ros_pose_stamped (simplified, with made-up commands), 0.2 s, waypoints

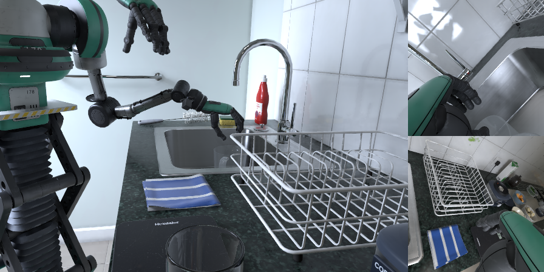R 423 83 483, 0 0 -100, 100 0 0, 96, tips 15 -12 123, 21 106 124, 4 106 125, -13 107 122, -28 104 102. L 455 449 217, 27 30 -91, -79 -47 -39, 37, tips 14 -21 124, 21 -72 125, 3 -73 125, -13 -73 122, -27 -75 109. Camera 928 -426 468, -54 80 -25, 83 56 3
right_pose: {position: {x: 0.4228, y: 0.0828, z: 0.4827}, orientation: {x: 0.707, y: 0.707, z: 0.000, w: 0.000}}
right_gripper: {position: 0.0960}
right_thumb: {thumb_x: 0.0149, thumb_y: -0.0120, thumb_z: 0.1231}
right_index: {index_x: 0.0211, index_y: 0.1056, index_z: 0.1242}
right_middle: {middle_x: 0.0039, middle_y: 0.1063, middle_z: 0.1253}
right_ring: {ring_x: -0.0126, ring_y: 0.1067, ring_z: 0.1216}
right_little: {little_x: -0.0282, little_y: 0.1043, little_z: 0.1022}
left_pose: {position: {x: 0.4546, y: 0.4487, z: 0.2171}, orientation: {x: -0.855, y: 0.475, z: -0.046, w: 0.202}}
left_gripper: {position: 0.0370}
left_thumb: {thumb_x: 0.0145, thumb_y: -0.0206, thumb_z: 0.1238}
left_index: {index_x: 0.0212, index_y: -0.0725, index_z: 0.1252}
left_middle: {middle_x: 0.0035, middle_y: -0.0727, middle_z: 0.1252}
left_ring: {ring_x: -0.0125, ring_y: -0.0727, ring_z: 0.1218}
left_little: {little_x: -0.0273, little_y: -0.0750, little_z: 0.1094}

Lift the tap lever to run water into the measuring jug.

right_pose: {position: {x: 0.4227, y: 0.0834, z: 0.4827}, orientation: {x: 0.707, y: 0.707, z: 0.000, w: 0.000}}
left_pose: {position: {x: 0.4884, y: 0.4541, z: 0.2412}, orientation: {x: -0.881, y: 0.411, z: -0.020, w: 0.236}}
left_gripper: {position: 0.0365}
left_thumb: {thumb_x: 0.0146, thumb_y: -0.0206, thumb_z: 0.1239}
left_index: {index_x: 0.0211, index_y: -0.0721, index_z: 0.1252}
left_middle: {middle_x: 0.0035, middle_y: -0.0728, middle_z: 0.1252}
left_ring: {ring_x: -0.0125, ring_y: -0.0726, ring_z: 0.1218}
left_little: {little_x: -0.0275, little_y: -0.0746, little_z: 0.1093}
